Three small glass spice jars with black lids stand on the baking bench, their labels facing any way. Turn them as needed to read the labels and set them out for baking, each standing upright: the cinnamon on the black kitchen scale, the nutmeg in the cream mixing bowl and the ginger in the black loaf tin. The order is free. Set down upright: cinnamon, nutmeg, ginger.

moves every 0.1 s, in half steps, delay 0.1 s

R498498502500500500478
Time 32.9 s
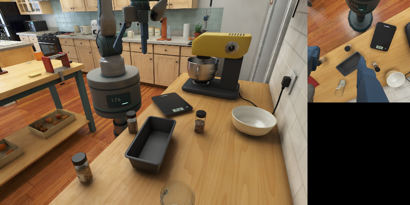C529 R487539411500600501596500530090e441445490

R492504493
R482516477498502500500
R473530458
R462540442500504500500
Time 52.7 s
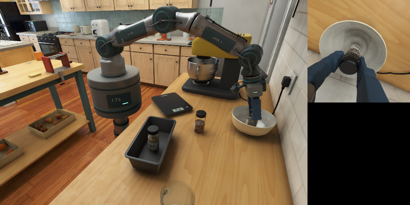C529 R606606399525596492528500596042e513511452

R498502502
R496492504500500500500
hold
R496486504
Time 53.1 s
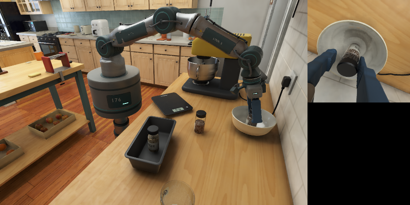C529 R606607399525597492528500596059e513511452

R495470508
R485448511
R473430510502502502500
R446432503504508506510
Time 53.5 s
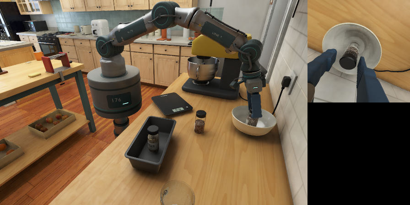C529 R604600401525597492528500596059e512506454

R416450501507518510500
R396470501507524514500
R390482499507524514500
R388490497509526515500
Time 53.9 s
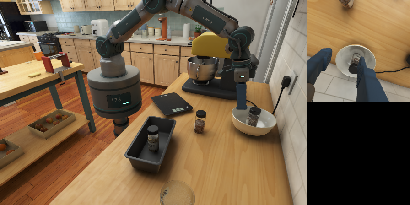C529 R586590400517598494541499591069e504491455

R386494497509526515500
R388498497509526515500
R394500499507526516500
R410504500507524514500
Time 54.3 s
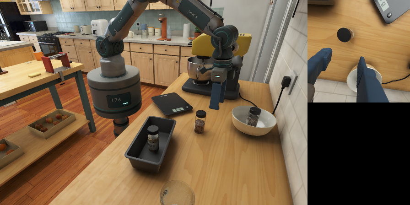C529 R563590399506600498558498581069e494481455

R432512500505516510500
R458512501502510506500
R480508501
R494502500
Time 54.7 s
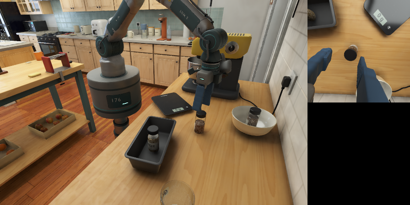C529 R550592399500600500567500574069e489477454

hold
hold
hold
R498516502
R498536502
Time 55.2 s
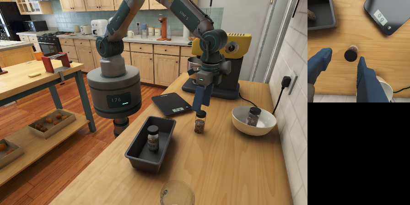C529 R550592399500600500567500574069e489477454

R496550500
R494550498
R492542499
R494528496500502500460
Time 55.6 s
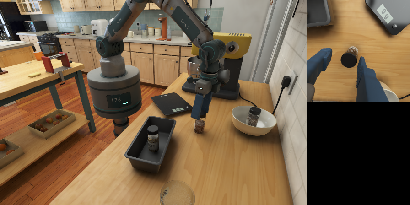C529 R550603399500600500567500574069e492482451

R494514498500502500460
R496504500500500498460
R496498502500500498460
R498496502500500500460
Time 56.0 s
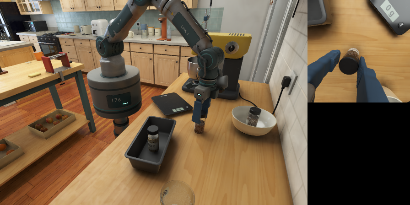C529 R549607398500600500567500574043e493484449

R498498500498500500490
R498496500498500500490
R498498502500500500490
hold
